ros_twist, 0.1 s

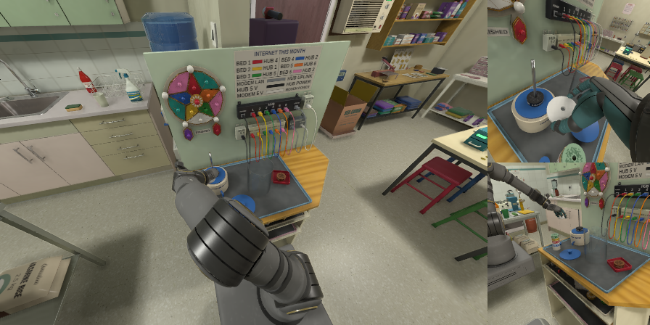R 502 134 231, 51 14 -85, 26 -97 0, 35, tips 13 6 105, 13 71 106, 6 38 53. Base. Head -18 44. Camera 17 134 765, 68 -22 -69, -31 -95 0

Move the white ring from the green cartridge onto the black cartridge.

twist: {linear: {x: 0.184, y: -0.049, z: 0.132}, angular: {x: 0.00, y: 0.03, z: 0.49}}
gripper: {position: 0.020}
thumb: {thumb_x: 0.000, thumb_y: 0.000, thumb_z: 0.000}
index: {index_x: 0.000, index_y: 0.000, index_z: 0.000}
middle: {middle_x: 0.000, middle_y: 0.000, middle_z: 0.000}
cmd_vel: {linear: {x: 0.000, y: 0.000}, angular: {z: 0.00}}
head: {pan: 0.00, tilt: 0.00}
